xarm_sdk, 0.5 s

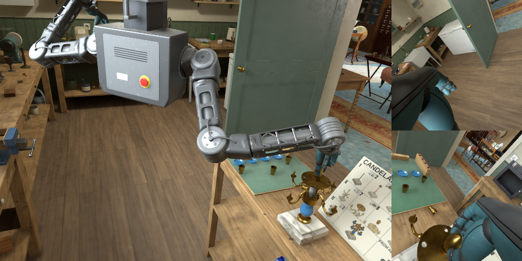R 18 -728 287, -1 0 -100, 97 -24 -1, 21, tips 14 30 124, 24 67 125, 6 65 125, -10 40 65. L 325 501 572, 0 0 -100, -100 0 0, 96, tips 15 12 123, 21 -106 124, 4 -106 125, -13 -107 122. Base. Camera -964 -666 861, 81 36 -46, 43 -90 6
right.set_servo_cartesian([18.5, -728.3, 286.8, -179.6, -0.1, 76.3])
right.set_gripper_position(187)
right.move_thumb(14.4, 30.1, 124.1)
right.move_index(23.7, 67.0, 125.2)
right.move_middle(6.5, 65.4, 125.0)
right.move_ring(-10.0, 40.1, 65.5)
left.set_servo_cartesian([324.9, 500.9, 571.6, -180.0, 0.1, -90.0])
left.set_gripper_position(850)
left.move_thumb(15.0, 12.0, 123.1)
left.move_index(21.1, -105.7, 124.2)
left.move_middle(4.0, -106.2, 125.3)
left.move_ring(-12.6, -106.9, 121.5)
base.move(0.0, 0.0, 0.0)

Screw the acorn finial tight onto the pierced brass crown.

right.set_servo_cartesian([19.9, -726.9, 287.2, -179.5, -0.1, 17.7])
right.set_gripper_position(37)
right.move_thumb(17.4, 53.1, 115.1)
right.move_index(21.7, 53.1, 121.2)
right.move_middle(5.8, 52.9, 120.4)
right.move_ring(-9.9, 40.1, 60.2)
left.set_servo_cartesian([324.8, 501.1, 571.9, -180.0, 0.1, -90.0])
